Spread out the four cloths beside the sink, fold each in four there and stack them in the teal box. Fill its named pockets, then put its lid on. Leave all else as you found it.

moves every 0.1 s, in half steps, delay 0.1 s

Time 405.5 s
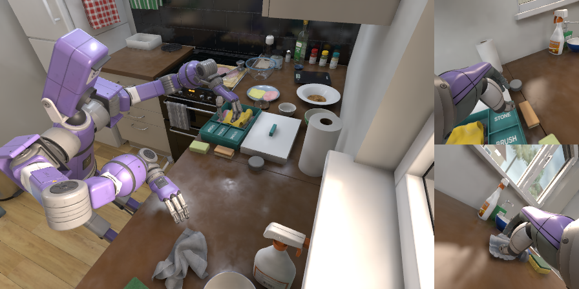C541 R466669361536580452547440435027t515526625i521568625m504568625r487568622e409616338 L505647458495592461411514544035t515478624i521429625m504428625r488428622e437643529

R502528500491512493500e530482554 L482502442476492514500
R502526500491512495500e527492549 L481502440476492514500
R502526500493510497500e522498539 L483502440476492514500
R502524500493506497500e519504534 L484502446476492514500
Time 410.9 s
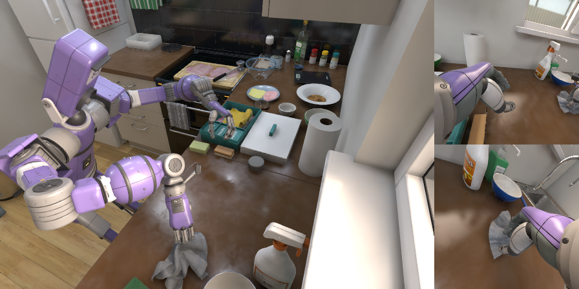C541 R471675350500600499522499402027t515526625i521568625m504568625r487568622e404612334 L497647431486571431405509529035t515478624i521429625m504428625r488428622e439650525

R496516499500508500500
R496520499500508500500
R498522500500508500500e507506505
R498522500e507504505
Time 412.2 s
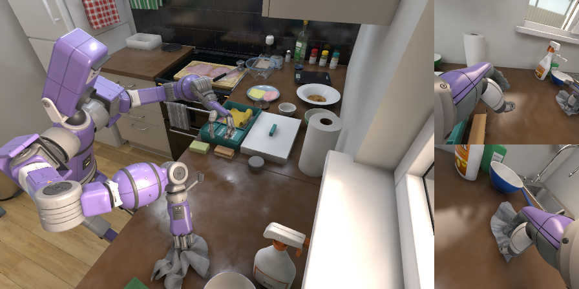C541 R470684350500600499514499401026t515526624i521568625m504568625r487568622e406616335 L497647431486571431405509529035t515478624i521429625m504428625r488428622e439650525

Rm500495500r500495500
Rt501505500i500495500m500495500r500495500
Rt501504500i500495500m500495500r500495500
Rt501505500i500495500m500495500r500495500
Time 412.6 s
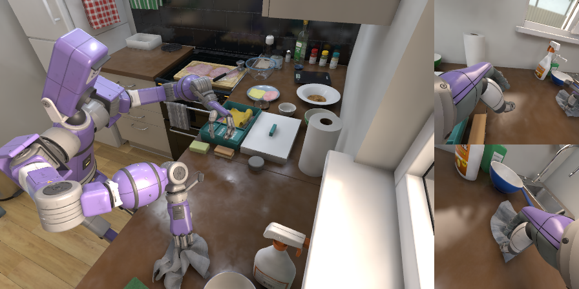C541 R470684350501600500514500401017t514530624i521563625m504562625r487562622e406616335 L497647431486571431405509529035t515478624i521429625m504428625r488428622e439650525

Rt500505500i500494500m500495500r500495500
Rt500505500i500494500m500495500r500495500
Rt500505500i500494500m500495500r500495500
Rt500505500i500494500m500495500r500494500
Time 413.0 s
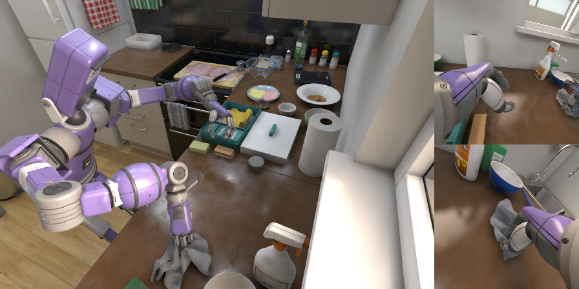C541 R470684350501600500514499401006t515535625i521556626m504556626r487556622e406616335 L497647431486571431405509529035t515478624i521429625m504428625r488428622e439650525

Rt500505500i500494499m500495500r500494500
Rt500506500i500493499m500494500r500494500
Rt500504499i500496499m500498499
Rt502519493i499488495m500494496
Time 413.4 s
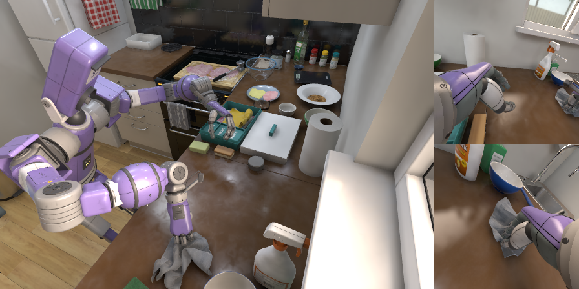C541 R470684350501600499514499401000t515537626i521552626m504552626r487549622e406616335 L497647431486571431405509529035t515478624i521429625m504428625r488428622e439650525

Rt504534484i498480491m501490494
Rt506543477i497474487m501486493
hold
hold
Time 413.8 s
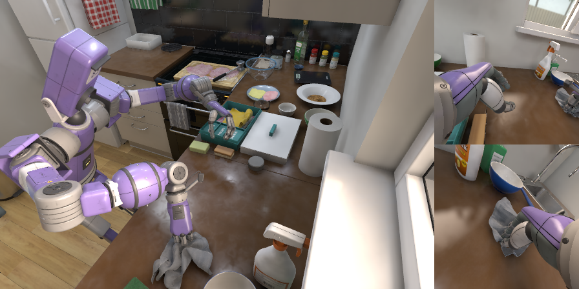C541 R470684350501600499514499401000t515538625i521552626m505552626r487547622e406616335 L497647431486571431405509529035t515478624i521429625m504428625r488428622e439650525

hold
hold
Rt505542476
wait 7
R500500498
R499490496
R499474494
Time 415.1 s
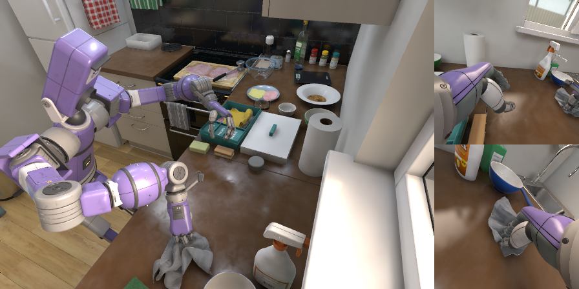C541 R470683350500600499514499401000t516538625i522552626m507552626r487547622e406616335 L497647431486571431405509529035t515478624i521429625m504428625r488428622e439650525

R499462494500498500500
R499454496498494500500 L500500500
R499448496498492500500
R499446496498492500500e483472496
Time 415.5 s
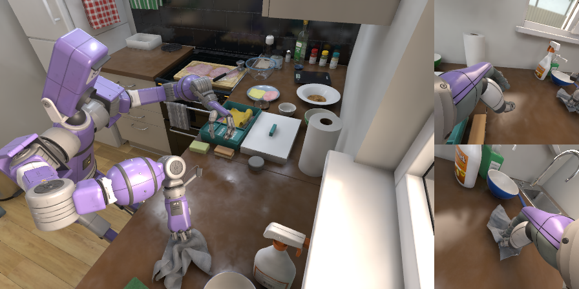C541 R470675348500600498517498401000t516538625i522552626m507552626r487547622e404613334 L497647431486571431405509529035t515478624i521429625m504428625r488428622e439650525

R500446498500492498500e484466500
R500446500498488498500e484472498
R500446500496484501500e481474497
R500446500496480501500
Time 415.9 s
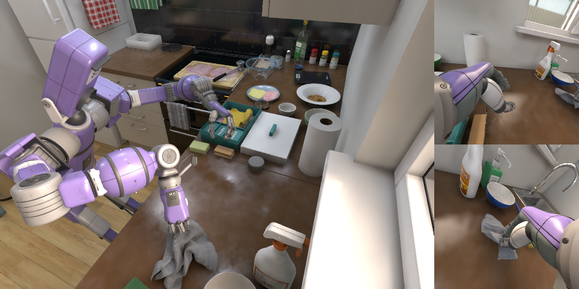C541 R470663348501600497525497403000t516538625i522552626m507552626r487547622e401607333 L497647431486571431405509529035t515478624i521429625m504428625r488428622e439650525

R500444500498478498500
R498446500498476498500
R498446500496474499500
R500446502493474497500
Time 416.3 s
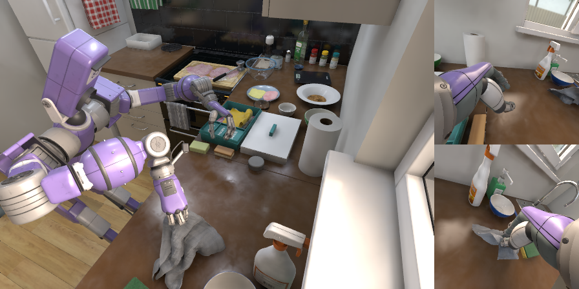C541 R470651348502600495541494409000t516538625i522552626m507552626r487547622e396602332 L498647431486571431405509529035t515478624i521429625m504428625r488428622e439650525

R500446500495474497500
R500446500496474499500
R498448500496474499500
R498450502497476496500e482500488
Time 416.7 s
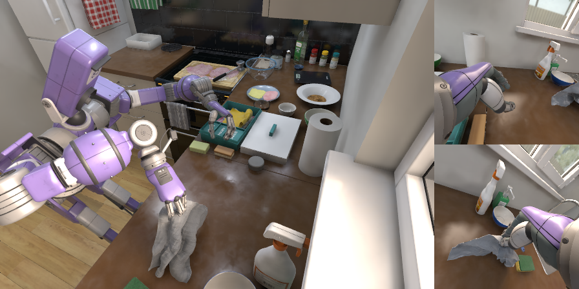C541 R470639348505600492558490419000t516538625i522552626m507552626r487547622e391599330 L497647431486571431405509529035t515478624i521429625m504428625r488428622e439650525

R501450504497478496500e488508488
R501452508497478496500e495508491
R502450512497478496500e493500495
R500450514497480496500
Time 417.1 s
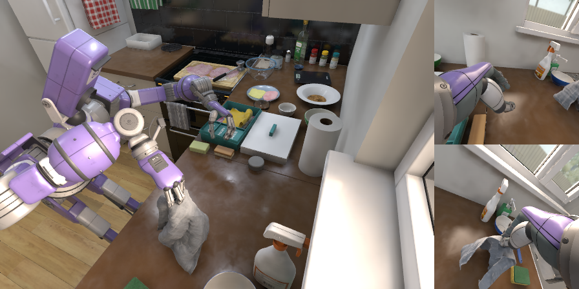C541 R470628349510599491570487430000t516538625i522552626m507552626r487547622e388599327 L498647431486571431405509529035t515478624i521429625m504428625r488428622e439650525

R503450518495478497500e498496502
R503452522495478495500e504502501
R503454524497480494500
R504452526497480496500
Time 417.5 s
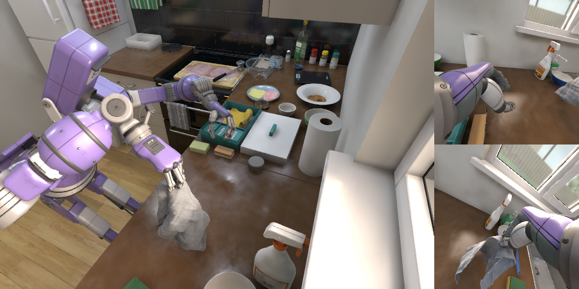C541 R471618353514598490580483443000t517538625i522552626m507551626r487547622e387599327 L498647431486571431405509529035t515478624i521429625m504428625r488428622e439650525

R504450530497478496500e507494509
R505452532497478494500e511500508
R505456532497480494500
R504458530499482494500
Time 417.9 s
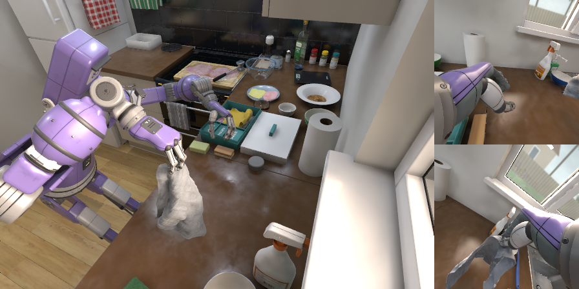C541 R472606360520598491588478458000t517538625i522552626m507551626r487547622e389597330 L498647431486571431405509529035t515478624i521429625m504428625r488428622e439650525

R502460530499482494500
R504466526497484496500e512496510
R503472524497486496500e518504510
R504482516500490498500
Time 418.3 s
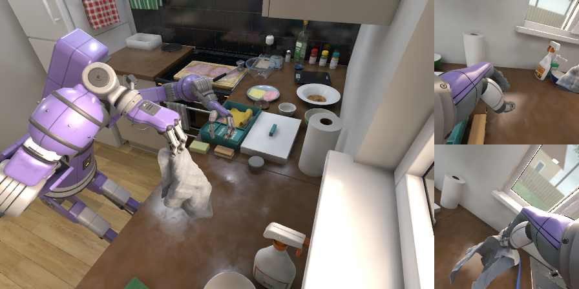C541 R473599366524597492592475468000t517538625i522552626m507551626r487547622e390596332 L497647431486571431405509529035t515478624i521429625m504428625r488428622e439650525

R501488510500494498500
hold
hold
hold
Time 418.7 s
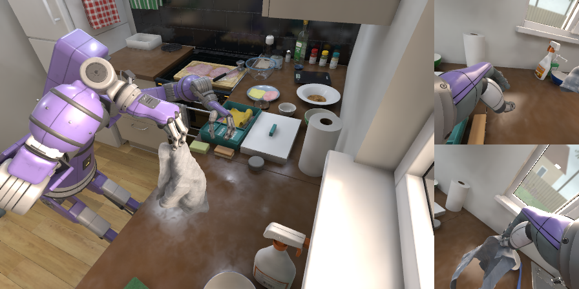C541 R473597368525597492592474472000t517538625i522552626m507551626r487547622e392596333 L497647431486571431405509529035t515478624i521429625m504428625r488428622e439650525

R502500500
hold
hold
hold
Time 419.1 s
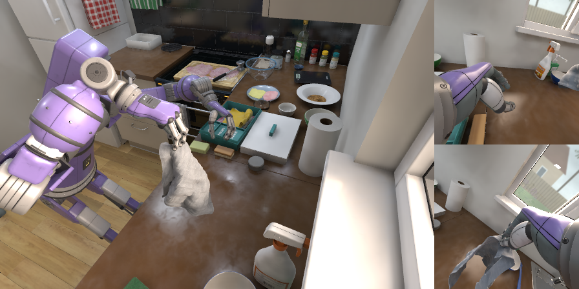C541 R473597368525597492592474472000t517538625i522552626m507551626r487547622e392596333 L498647431486571431405509529035t515478624i521429625m504428625r488428622e439650525

hold
hold
hold
hold
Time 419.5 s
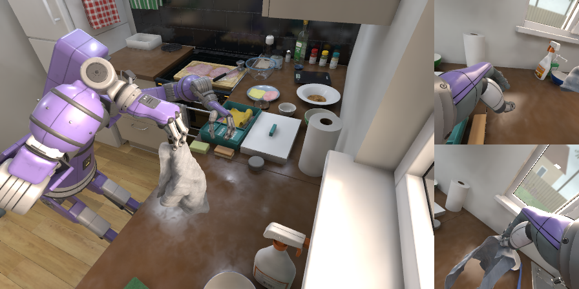C541 R473597368525597492592474472000t517538625i522552626m507551626r487547622e392596333 L498647431486571431405509529035t515478624i521429625m504428625r488428622e439650525

hold
hold
hold
hold
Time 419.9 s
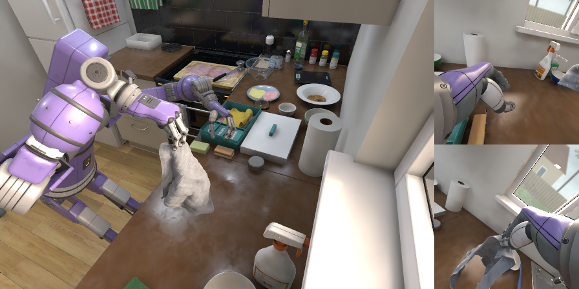C541 R473597368525597492592474472000t517538625i522552626m507551626r487547622e392596333 L498647431486571431405509529035t515478624i521429625m504428625r488428622e439650525

hold
hold
hold
hold
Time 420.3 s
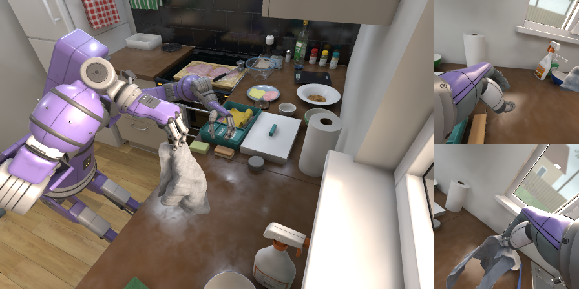C541 R473597368525597492592474472000t517538625i522552626m507551626r487547622e392596333 L498647431486571431405509529035t515478624i521429625m504428625r488428622e439650525

hold
hold
hold
hold
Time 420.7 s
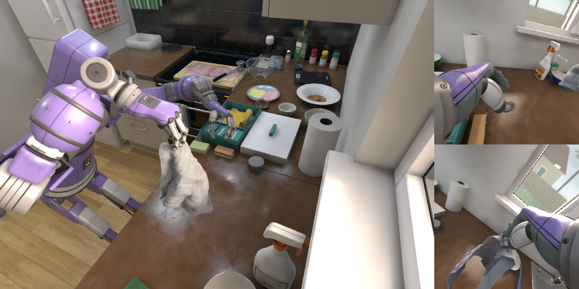C541 R473597368525597492592474472000t517538625i522552626m507551626r487547622e392596333 L498647431486571431405509529035t515478624i521429625m504428625r488428622e439650525

hold
hold
hold
hold
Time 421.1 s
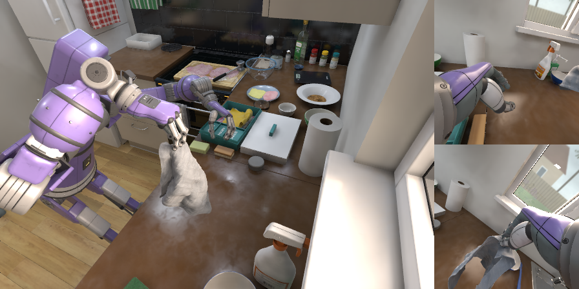C541 R473597368525597492592474472000t517538625i522552626m507551626r487547622e392596333 L498647431486571431405509529035t515478624i521429625m504428625r488428622e439650525

hold
hold
hold
hold
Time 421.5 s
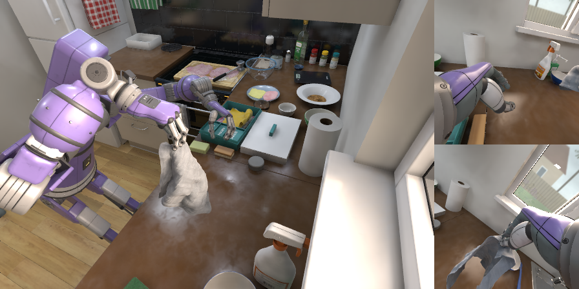C541 R473597368525597492592474472000t517538625i522552626m507551626r487547622e392596333 L498647431486571431405509529035t515478624i521429625m504428625r488428622e439650525

hold
hold
hold
hold
